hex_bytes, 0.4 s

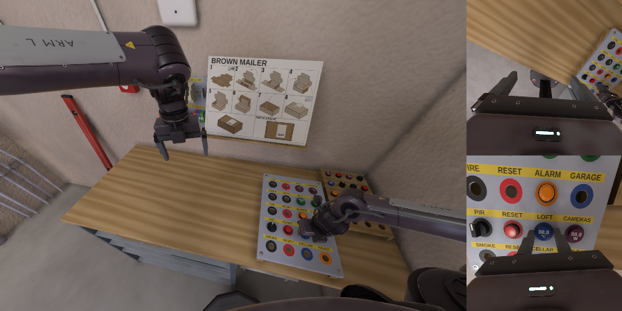R 292 655 235, 1 98 17, 100 0 -5, 41. L -148 333 356, 0 100 0, 98 0 18, 110. Base. Camera 734, 0 69 72, 100 0 0

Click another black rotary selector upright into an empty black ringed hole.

8158027BF800800800A1C7FC8017FE800800800000800800800
